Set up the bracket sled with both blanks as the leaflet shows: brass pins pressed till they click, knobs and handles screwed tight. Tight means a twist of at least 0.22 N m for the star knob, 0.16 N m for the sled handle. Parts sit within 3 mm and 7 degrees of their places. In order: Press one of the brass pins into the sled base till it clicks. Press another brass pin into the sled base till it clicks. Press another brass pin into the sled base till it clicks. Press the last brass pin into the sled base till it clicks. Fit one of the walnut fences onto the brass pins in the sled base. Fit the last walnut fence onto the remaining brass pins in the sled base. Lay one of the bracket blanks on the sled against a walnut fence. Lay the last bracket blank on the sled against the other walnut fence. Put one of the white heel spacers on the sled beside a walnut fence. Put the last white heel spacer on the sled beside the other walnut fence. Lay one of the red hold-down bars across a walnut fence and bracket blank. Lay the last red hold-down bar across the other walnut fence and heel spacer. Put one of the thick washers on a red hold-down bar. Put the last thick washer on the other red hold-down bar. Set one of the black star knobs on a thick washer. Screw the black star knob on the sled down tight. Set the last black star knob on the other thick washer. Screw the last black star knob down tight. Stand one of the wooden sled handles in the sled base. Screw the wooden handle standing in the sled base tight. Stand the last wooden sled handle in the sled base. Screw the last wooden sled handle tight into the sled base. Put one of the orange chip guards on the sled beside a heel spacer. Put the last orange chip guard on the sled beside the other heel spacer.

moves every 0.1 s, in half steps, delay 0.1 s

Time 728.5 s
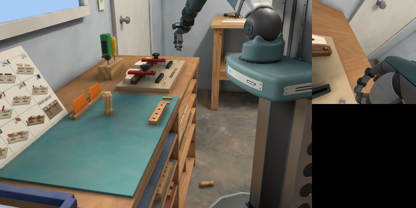C523 R531599670502600502469499595000t513541623i524548621m506545569e568503568

Rt506501498i496501500
Rt506502498i496500500
Rt506502499
Rt501485503i495515504
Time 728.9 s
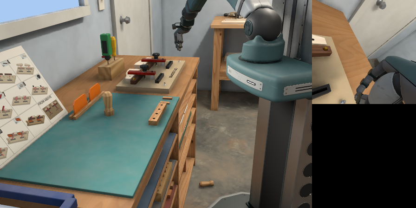C523 R531599670502600502469499595000t516540621i520551620m506545569e568503568

Rt500482503i496518504
Rt499482503i497518504
Rt497490501i502509501
Rt489497500i509502500
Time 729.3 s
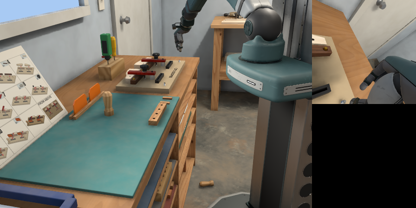C523 R531599670502600502469499595017t518524623i515567625m507545569e568503568

Rt483503500i516496500
Rt481508500i516493500
Rt490510500i510492500
Rt500513499i500488498
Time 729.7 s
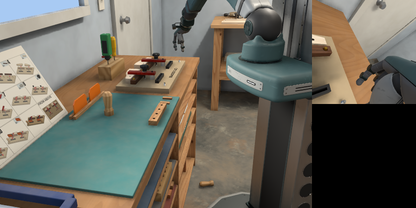C523 R531599670502600502469499595018t502523624i530567625m506545569e568503568

Rt510516498i493484496
Rt512515498i491484495
Rt511506500i494491497
Rt508501500
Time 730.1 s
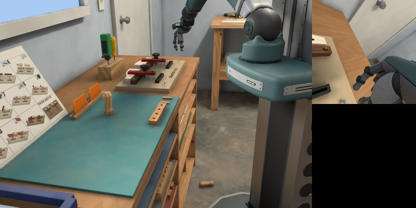C523 R531599670502600502469499595000t506540623i527550622m506545569e568503568

Rt505498499i498501499
Rt505499498i498502499
Rt505500497i496502499
Rt506501498i496501500
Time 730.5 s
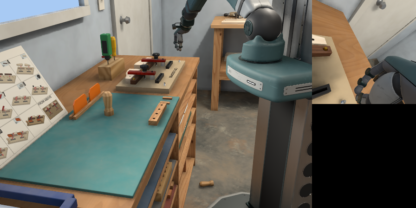C523 R531599670502600502469499595000t513541622i524548620m506545569e568503568

Rt506501498i496501500
Rt507502499i497500501
hold
Rt501484503i496517504
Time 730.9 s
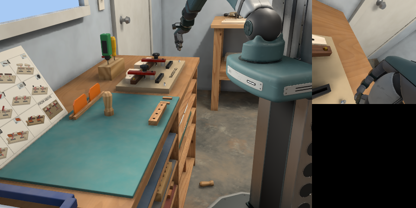C523 R531599670502600502469499595000t517539620i518551621m506545569e568503568

Rt499481503i497519503
Rt497482503i498517503
Rt491491501i506507501
Rt485500500i514499500
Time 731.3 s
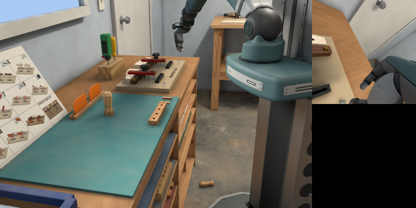C523 R531599670502600502469499595018t518523623i515568625m507545569e568503568

Rt481506500i518494500
Rt486509500i513492500
Rt496511500i504490499
Rt506515499i494486497
